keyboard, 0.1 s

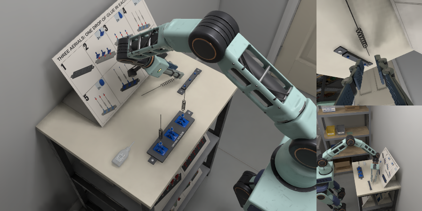R 61 1032 836, 55 76 34, -53 1 85, 30. Base. Camera 1084, 0 83 55, 100 0 0

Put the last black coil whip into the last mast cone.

-
